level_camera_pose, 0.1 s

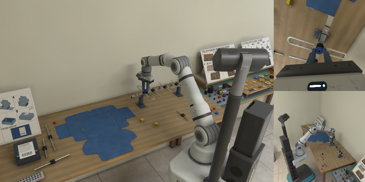R 82 872 1558, 0 100 0, -80 0 61, 25. Base. Camera 1003, 1 49 87, 100 -2 0
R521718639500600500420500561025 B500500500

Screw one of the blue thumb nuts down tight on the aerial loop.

R521718640500600500461500592014
